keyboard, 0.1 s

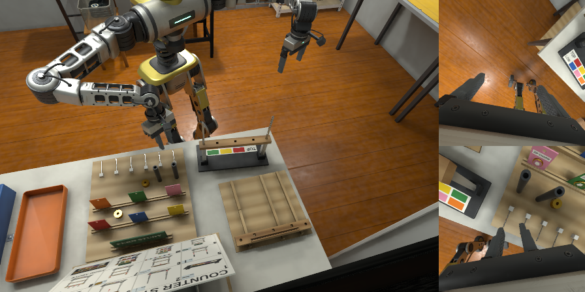R -181 784 546, 12 97 -20, -66 -7 -75, 32. L 307 644 854, 0 100 0, -74 0 -67, 110. Base. Camera 898, 2 83 56, 100 -3 0

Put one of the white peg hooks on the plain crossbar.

R> a17 f8 s12 k1 e7 l2
